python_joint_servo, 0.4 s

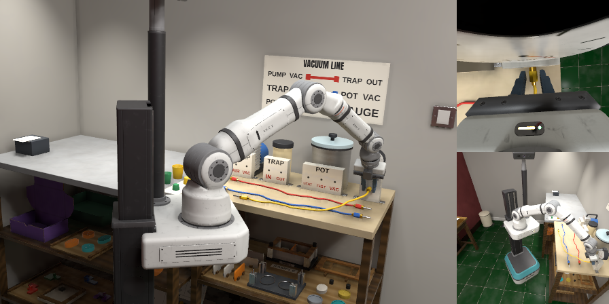R joints -21 58 66 19 37 -44, 754 318 61, 24 31 -92, 78 -62 0, 28. Torso joints 549. Base. Camera -162 -1274 636, 21 95 -25, 98 -20 4
arm.servo_j([-0.370, 1.005, 1.158, 0.338, 0.652, -0.766])
arm.gripper.move(0.028)
torso.move(0.549)
base.move(0.000, 0.000, 0.000)

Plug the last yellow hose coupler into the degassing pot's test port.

arm.servo_j([-0.367, 0.924, 1.268, 0.369, 0.618, -0.799])
